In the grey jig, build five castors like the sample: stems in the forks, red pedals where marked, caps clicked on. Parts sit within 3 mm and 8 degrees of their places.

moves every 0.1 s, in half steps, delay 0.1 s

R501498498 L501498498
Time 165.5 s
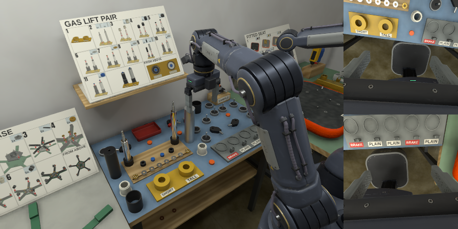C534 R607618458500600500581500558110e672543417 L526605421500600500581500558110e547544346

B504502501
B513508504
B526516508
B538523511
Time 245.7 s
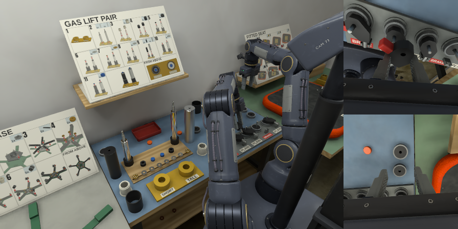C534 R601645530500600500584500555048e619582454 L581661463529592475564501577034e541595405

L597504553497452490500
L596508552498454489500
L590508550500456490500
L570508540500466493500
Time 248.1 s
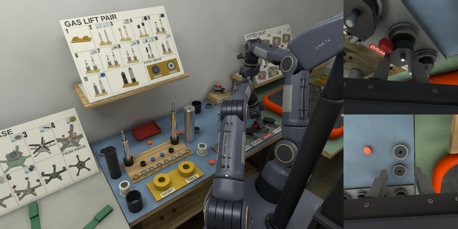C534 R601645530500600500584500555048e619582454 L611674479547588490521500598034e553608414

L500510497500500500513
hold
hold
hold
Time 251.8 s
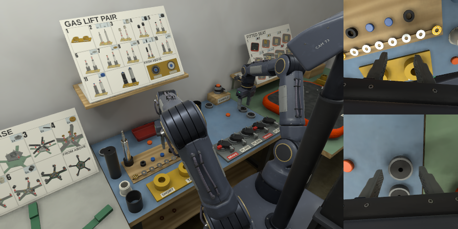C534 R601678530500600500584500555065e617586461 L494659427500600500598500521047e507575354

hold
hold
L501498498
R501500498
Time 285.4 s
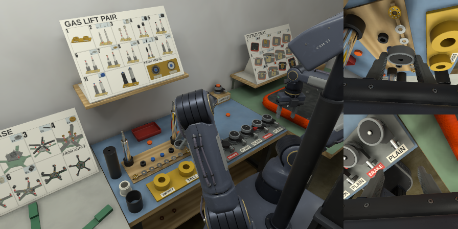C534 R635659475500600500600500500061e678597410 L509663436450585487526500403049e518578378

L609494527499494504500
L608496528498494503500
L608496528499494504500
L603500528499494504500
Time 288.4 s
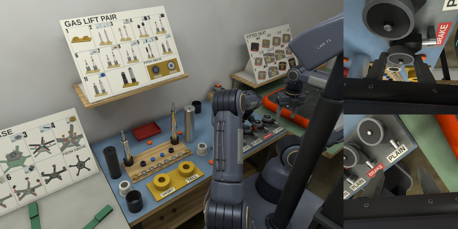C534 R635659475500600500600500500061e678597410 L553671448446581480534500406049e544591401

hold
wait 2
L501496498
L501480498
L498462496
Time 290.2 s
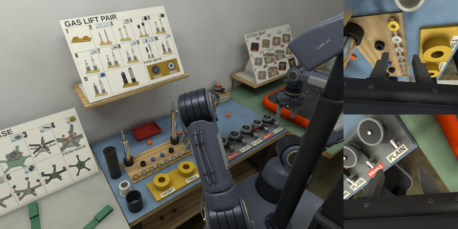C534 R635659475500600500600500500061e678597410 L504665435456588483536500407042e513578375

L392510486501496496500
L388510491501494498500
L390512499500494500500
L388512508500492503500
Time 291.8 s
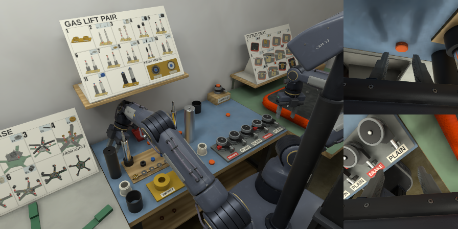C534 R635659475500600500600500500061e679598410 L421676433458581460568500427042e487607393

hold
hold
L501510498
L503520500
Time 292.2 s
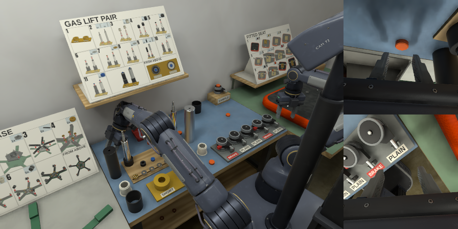C534 R635659475500600500600500500061e678597410 L421677433458581460568500427042e487607393

L503524500
L501518498
L500512497
L500508497
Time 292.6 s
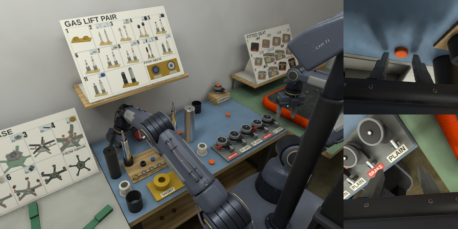C534 R635659475500600500600500500061e678597410 L421681433458581460568500427042e486608394

hold
L501500498
L501498498500500500474
hold
hold
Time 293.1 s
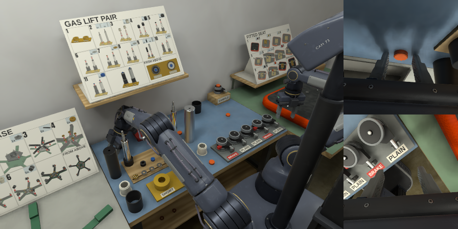C534 R635659475500600500600500500061e678597410 L421682433458581460568500427042e486608394

hold
hold
hold
L501496498
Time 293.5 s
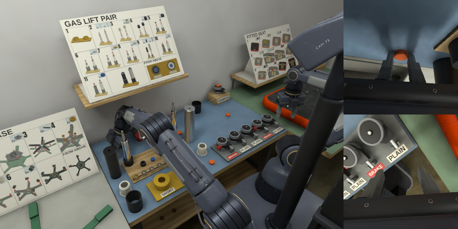C534 R635659475500600500600500500061e678597410 L421682433458581460568500427025e486608394

L503484500
L506470505
L522466521502504501500
L545468537502506501500
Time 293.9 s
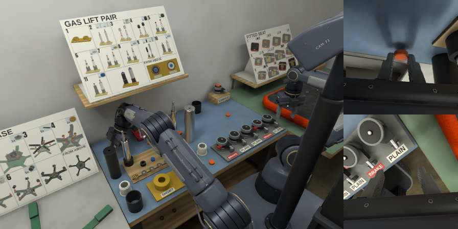C534 R635659475500600500600500500061e678597410 L424677435457581461567500426024e488606394

L571474539501510498500e526476502
L588478529504516495500
L595480505505520494500
L604478486506522492500
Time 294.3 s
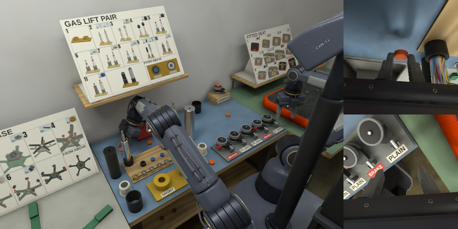C534 R635659475500600500600500500061e678598410 L441672440455583468559500419024e494597391

L603480471505520489500
L603480466505520489500
L601482469504516491500
L605482474503514492500
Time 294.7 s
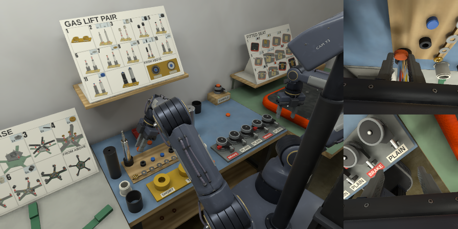C534 R635659475500600500600500500061e678597410 L463668434456587477546501411024e501585378

L607484481502512494500
L607486488501510496500
L610488498498508499500
L610490505499506502500
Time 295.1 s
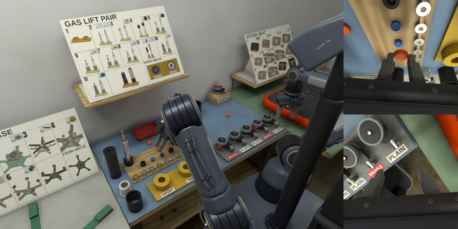C534 R635659475500600500600500500061e678597410 L485665432456588482539500408024e508579372

L608492514
L606494517498502503500
L604496523498502503500
L604496526496502505500
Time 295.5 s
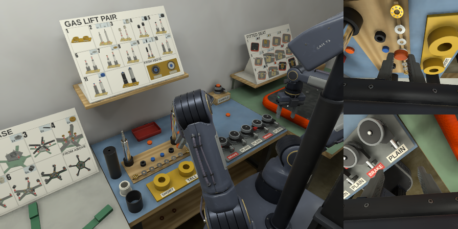C534 R635659475500600500600500500061e678597410 L509664436454587482537500407024e516579379

L602496527498502506500
L603496528498502506500
L604496526499502504500
L603496528498502506500
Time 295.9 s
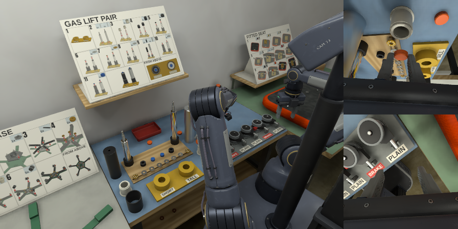C534 R635659475500600500600500500061e678597410 L531663441450584481536500407024e528582389

L597496526498502506500
L594498526498502506500
L574498521
L549498513499500502500
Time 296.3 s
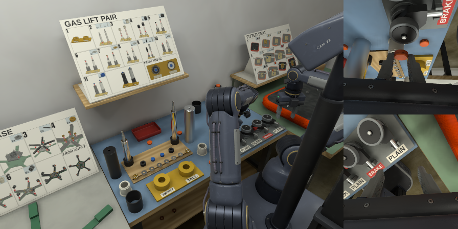C534 R635659475500600500600500500061e678597410 L550663447446582480535500406024e541588397

L524498505
L507500500
hold
hold
L498506499
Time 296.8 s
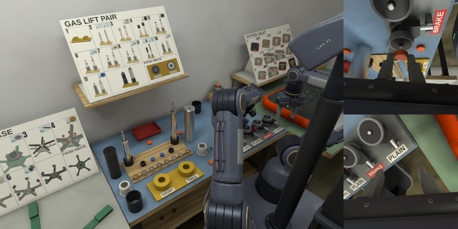C534 R635659475500600500600500500061e678597410 L553663448446581480535500406024e543589399

L497512498
L497514498
L500514497
L500514497
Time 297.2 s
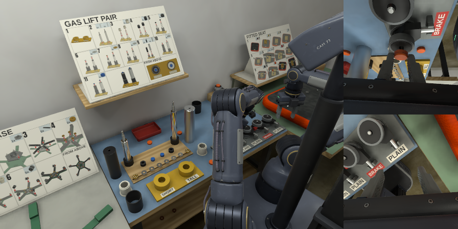C534 R635659475500600500600500500061e678597410 L553665448446582480535500406024e543590399

L500512497
hold
hold
L498504499
L497506498
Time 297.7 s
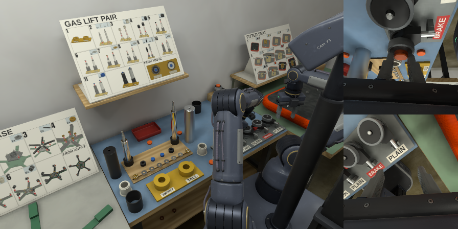C534 R635659475500600500600500500061e678597410 L553667448445581480535500406024e544590400

L497510498
L497512498
hold
hold
hold
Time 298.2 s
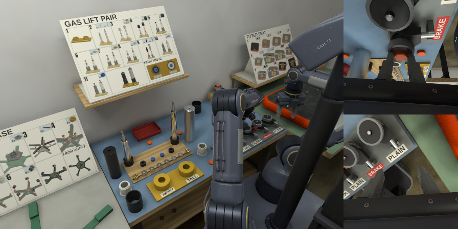C534 R635659475500600500600500500061e678597410 L553667448445581480535500406024e544590400

L497506498
L498500499
L498496499
L498492499
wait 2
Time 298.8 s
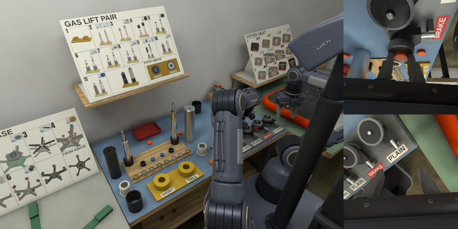C534 R635659475500600500600500500061e678597410 L553667448446582480535500406024e543590400

hold
L500502497
L500506497502502501513
hold
hold
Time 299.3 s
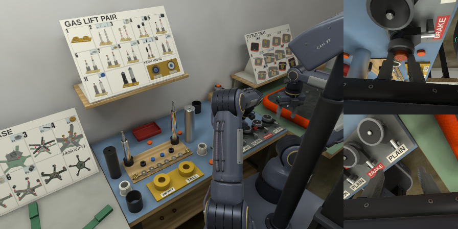C534 R635659475500600500600500500061e678597410 L553667448445581481534500406024e543590400

hold
hold
hold
L500496497
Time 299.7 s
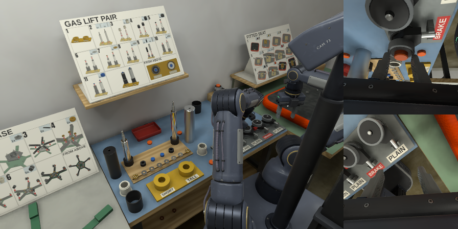C534 R635659475500600500600500500061e678597410 L553668448445581481534500406037e543590400

L498484499
L492472497
L474474491501504496500
L449484485502510494500
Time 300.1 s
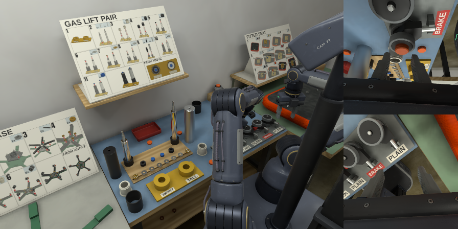C534 R635659475500600500600500500061e678597410 L551663447446582481533500406037e541588397

L421496480504516491500
L403506477503520490504
L397508475502520487500
L397508475504520488500
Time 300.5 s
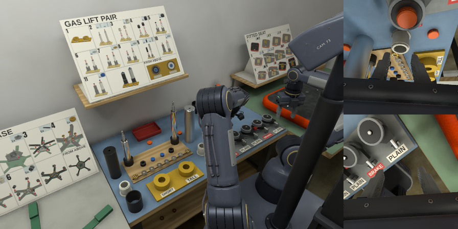C534 R635659475500600500600500500061e678597410 L534664444450586489522500402037e530582390

L397508475504520488500
L396510477501522488500
L396510479501522488500
L397510482502522487500
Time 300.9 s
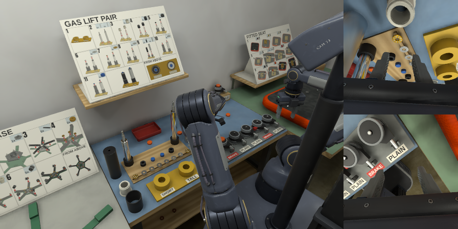C534 R635659475500600500600500500061e678597410 L510666439458591498504500400041e513578374

L396510487501520486500
L394512493499520487500
L395512508499520487500
L402514523499518487500
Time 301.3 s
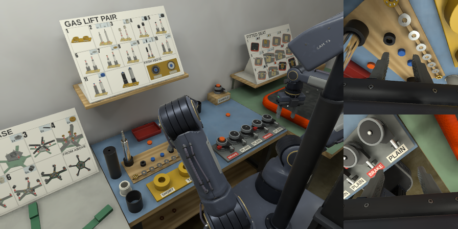C534 R635659475500600500600500500061e678597410 L487669439468595503489500401041e502580366

L413518546499516487500
L424522564500514490500
L437524578500512490500
L449524577499510492500
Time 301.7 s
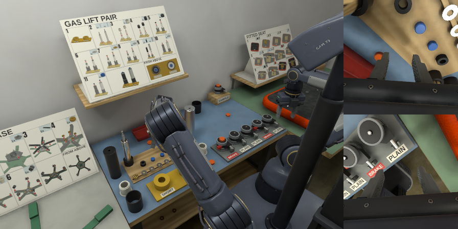C534 R635659475500600500600500500061e678597410 L471674451477597505479500402041e493589376

L463522562499508492500
L477516542
L489508522501502498500
hold
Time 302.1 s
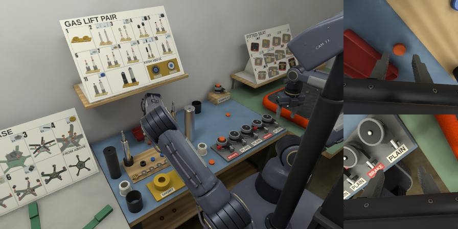C534 R635659475500600500600500500061e678598410 L465678462481598505475500403041e490597385

hold
hold
L501508498
L502518497
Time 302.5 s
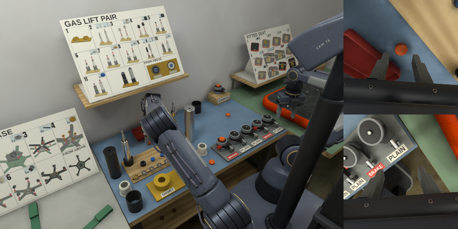C534 R635659475500600500600500500061e678598410 L465678462481598505475500403041e490597385

L502522497
L501518498
L501514498
L500508497
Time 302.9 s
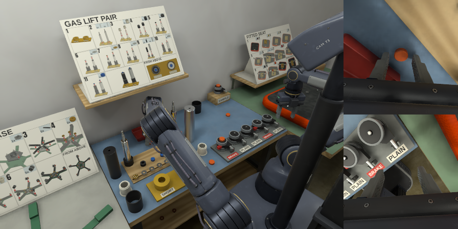C534 R635659475500600500600500500061e678597410 L466682462481598505475500403041e489598386

hold
hold
L501500498500500500474
hold
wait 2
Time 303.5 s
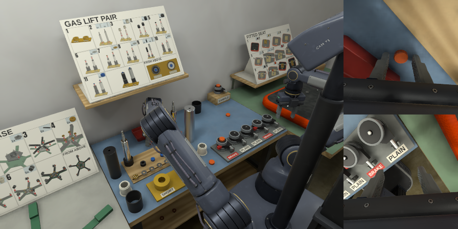C534 R635659475500600500600500500061e678598410 L465683462481598505475500403040e489598386

hold
hold
L500494497
L501482496
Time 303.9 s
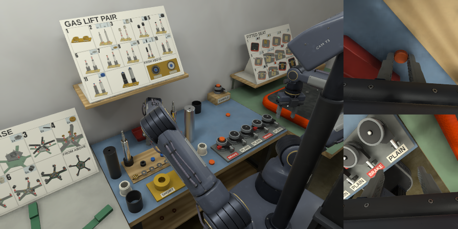C534 R635659475500600500600500500061e678598410 L465683462481598505475500403025e489598386

L503466490
L512456469502504504500
L526452447501508508500
L543456430503510510500
